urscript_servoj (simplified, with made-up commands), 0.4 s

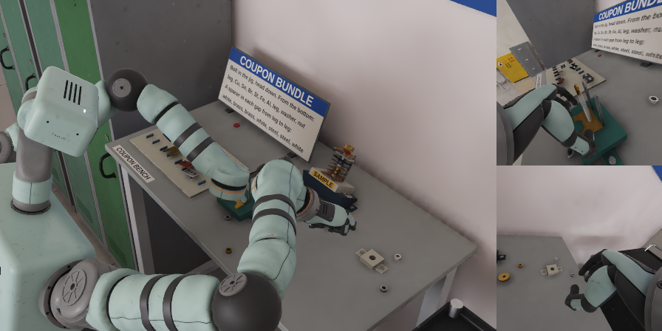R joints 148 92 -119 120 -132 84 -89, 571 -309 156, 29 24 -93, 65 -76 0, 12, tips 14 22 90, 14 57 91, 5 37 62. L joints 139 15 -118 82 -113 107 -33, 569 3 36, 44 1 -90, -1 -100 -1, 35, tips 13 -7 93, 13 -72 94, 5 -37 56. Torso joints 121. Base. Camera -45 -854 937, 48 63 -61, 80 -60 0
right: servoj([2.5750, 1.6024, -2.0763, 2.0894, -2.3015, 1.4744, -1.5560])
right: rq_move(217)
right: set_thumb([0.014, 0.022, 0.090])
right: set_index([0.014, 0.057, 0.091])
right: set_middle([0.005, 0.037, 0.062])
left: servoj([2.4305, 0.2694, -2.0540, 1.4351, -1.9647, 1.8753, -0.5831])
left: rq_move(145)
left: set_thumb([0.013, -0.007, 0.093])
left: set_index([0.013, -0.072, 0.094])
left: set_middle([0.005, -0.037, 0.056])
set_torso([0.121])
set_base([0.000, 0.000, 0.0000])

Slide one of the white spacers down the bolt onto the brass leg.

right: servoj([2.5343, 1.4813, -2.0650, 2.1528, -2.3646, 1.5658, -1.3338])
right: rq_move(218)
right: set_thumb([0.014, 0.021, 0.090])
left: servoj([2.5571, 0.5544, -2.0640, 1.7761, -2.0189, 1.7685, -0.6292])
left: rq_move(144)
left: set_index([0.013, -0.073, 0.095])
left: set_middle([0.005, -0.036, 0.062])
set_base([0.000, 0.000, -0.0001])
